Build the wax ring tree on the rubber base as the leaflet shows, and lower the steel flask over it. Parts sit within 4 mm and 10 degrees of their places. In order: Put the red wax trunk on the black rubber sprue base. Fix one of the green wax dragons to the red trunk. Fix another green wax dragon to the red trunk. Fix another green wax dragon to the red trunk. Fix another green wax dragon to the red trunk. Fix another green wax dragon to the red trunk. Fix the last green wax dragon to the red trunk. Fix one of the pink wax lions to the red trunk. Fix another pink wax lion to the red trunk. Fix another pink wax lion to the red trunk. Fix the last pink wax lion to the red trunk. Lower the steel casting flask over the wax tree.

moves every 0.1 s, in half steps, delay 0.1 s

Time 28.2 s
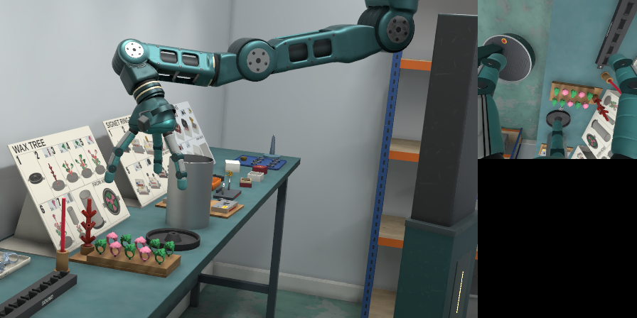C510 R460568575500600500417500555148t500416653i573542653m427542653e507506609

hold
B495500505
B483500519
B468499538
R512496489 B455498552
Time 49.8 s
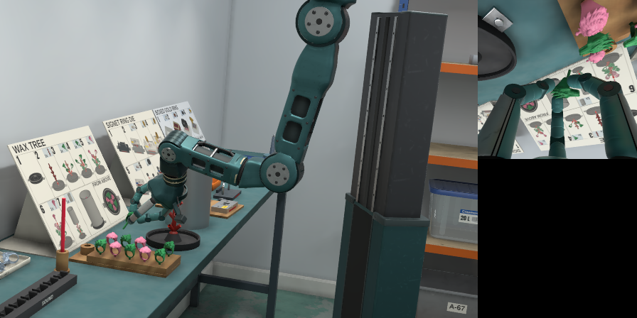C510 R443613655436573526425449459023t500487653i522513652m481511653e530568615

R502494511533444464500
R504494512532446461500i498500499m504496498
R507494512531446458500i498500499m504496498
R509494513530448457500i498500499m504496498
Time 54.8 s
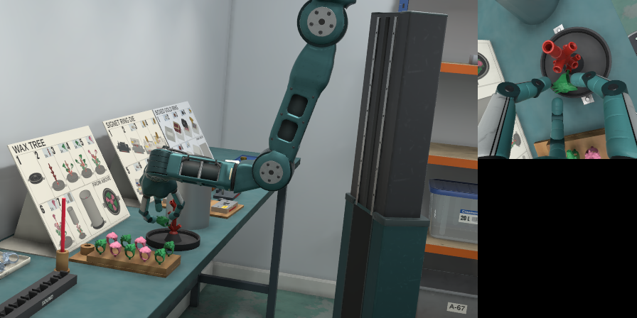C510 R456612667504586550535546418035t500480652i527515652m477513652e525567614

R491486480486512515500
R486496477478522524500
R484500469470530533500
R481500462465536537500
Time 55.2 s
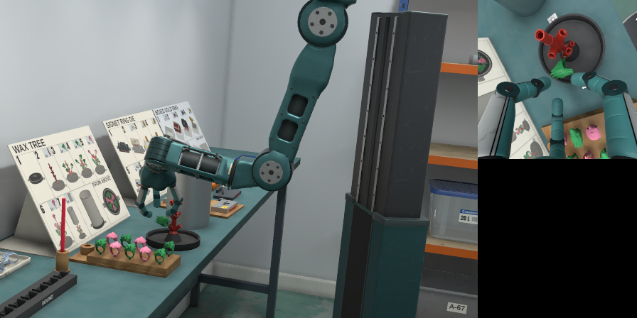C510 R454610662498591541522541411035t500480652i527515653m476514652e524567614

R481500459460540536500
R480500457457542534500
R480500454455544533500
R481502452456546529500
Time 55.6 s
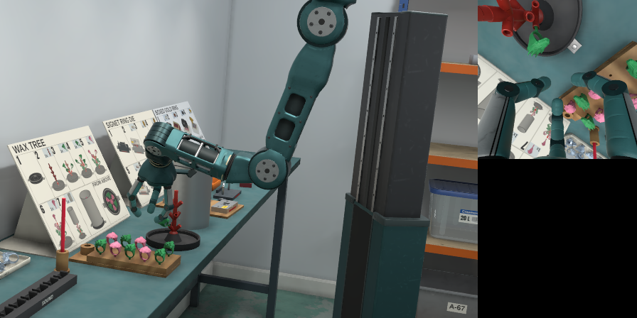C510 R449610651478597513481509402035t500480652i527515652m476514652e522566615

R482504453456544524500
R485506457459540519500
R489510462465534513500
R491514470474524507500
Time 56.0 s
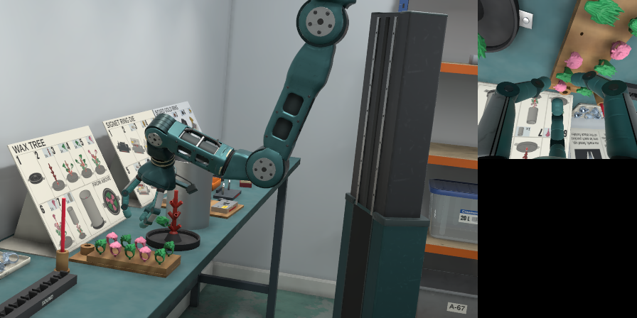C510 R445611641463592492453474416035t500480652i527515652m476514652e521566616

R494516480485514502500
R496512488492508502500
R498506496
hold
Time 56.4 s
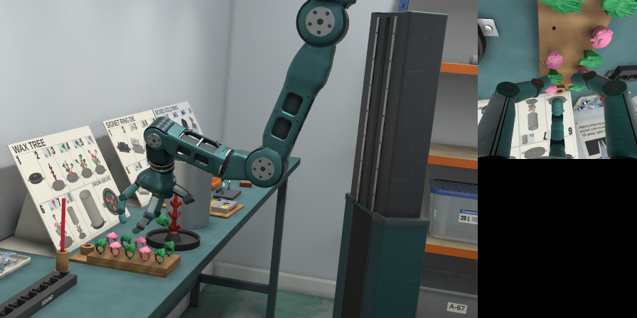C510 R444614637459590487445464424035t500480652i527515652m476514652e521566616

hold
hold
Rt500489500i490494500m503498500
hold
Rt500491500
